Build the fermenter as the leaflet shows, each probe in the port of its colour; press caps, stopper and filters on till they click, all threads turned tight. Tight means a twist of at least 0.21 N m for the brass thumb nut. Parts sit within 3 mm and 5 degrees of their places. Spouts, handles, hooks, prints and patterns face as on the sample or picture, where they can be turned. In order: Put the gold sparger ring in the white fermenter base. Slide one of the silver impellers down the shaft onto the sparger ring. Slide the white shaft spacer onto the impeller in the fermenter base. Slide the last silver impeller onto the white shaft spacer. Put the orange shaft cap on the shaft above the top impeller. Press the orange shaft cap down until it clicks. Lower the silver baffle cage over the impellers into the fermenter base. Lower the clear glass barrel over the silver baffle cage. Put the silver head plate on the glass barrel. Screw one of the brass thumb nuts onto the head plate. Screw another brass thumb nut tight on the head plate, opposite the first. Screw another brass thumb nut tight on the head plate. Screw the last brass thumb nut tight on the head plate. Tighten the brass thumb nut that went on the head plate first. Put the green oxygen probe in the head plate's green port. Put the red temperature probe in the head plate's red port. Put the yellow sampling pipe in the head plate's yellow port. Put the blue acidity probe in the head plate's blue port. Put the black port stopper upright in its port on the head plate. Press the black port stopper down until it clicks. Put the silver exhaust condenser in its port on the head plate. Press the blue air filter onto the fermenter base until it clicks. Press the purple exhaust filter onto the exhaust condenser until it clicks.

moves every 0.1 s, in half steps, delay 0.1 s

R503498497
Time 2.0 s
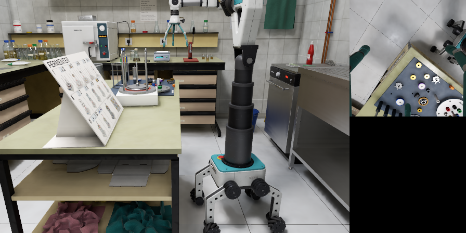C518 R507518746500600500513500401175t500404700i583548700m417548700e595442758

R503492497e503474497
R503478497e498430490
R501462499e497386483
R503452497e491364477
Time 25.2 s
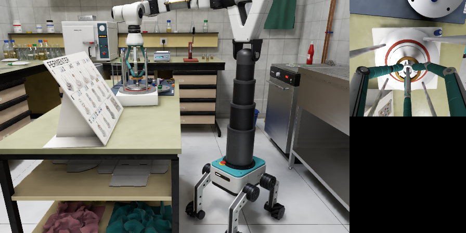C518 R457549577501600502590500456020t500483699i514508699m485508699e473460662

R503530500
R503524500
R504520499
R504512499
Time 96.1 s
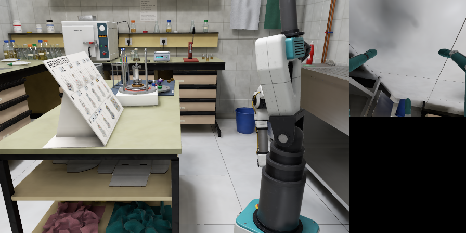C518 R661728617520580557415486550149t500419700i570540700m430541700e625584594

R518504479497532506500e541494506
R531506471496550507500e558490509
R539508466499566510500e555494503
R543512458500576508500
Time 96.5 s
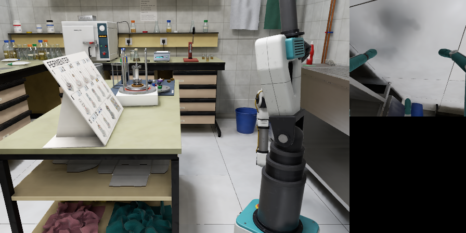C518 R665729614529581551426485566149t500419700i570540700m430541700e630583595

R546514456504582507500
R547514451507586504500
R547514451513586501500
R547514451516584498500
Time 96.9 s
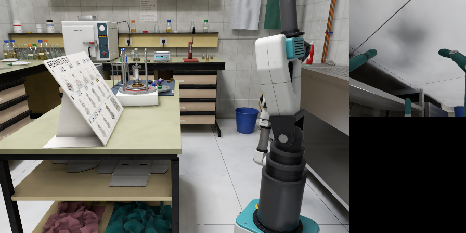C518 R674732605546581536463480591149t500419700i570540700m430541700e636583594

R546516453518578495500
R540514458518570493500
R532510467515552493500
R524504478513536493500
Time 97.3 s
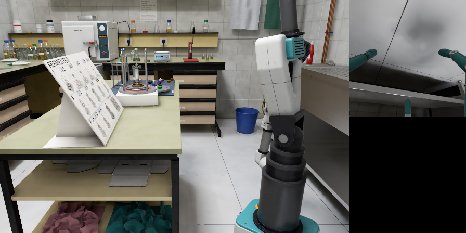C518 R682734597561577521504471596149t500419700i570540700m430541700e639588588

R514500486507520496500
hold
hold
R500498500
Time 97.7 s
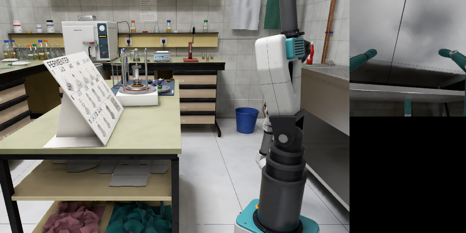C518 R684735595565574516515467593149t500419700i570540700m430541700e639591584

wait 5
R499496501
R500496503
hold
hold
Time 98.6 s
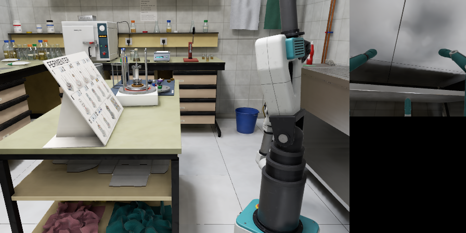C518 R684735595565574516515467593149t500419700i570540700m430541700e639591584

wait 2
R499496499
Re500502508
Re502502521
R500496500e503502531
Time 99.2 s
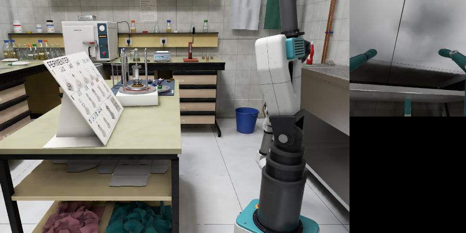C518 R684735595565574516515467593149t500419700i570540700m430541700e639591585

Re503502540
Re505504544
R500494500e506506548
Re508506552
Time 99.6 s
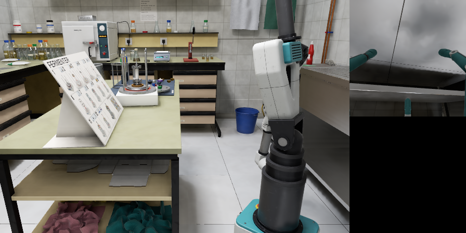C518 R684735596565574516514467593149t500419700i570540700m430541700e640591591

Re508508555
Re509510554
Re509512551
Re509512548
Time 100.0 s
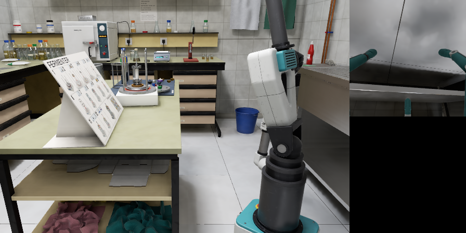C518 R684735596565575516514467593149t500419700i570540700m430541700e641592599

Re509514545
Re511514544
Re510516541
Re513516538
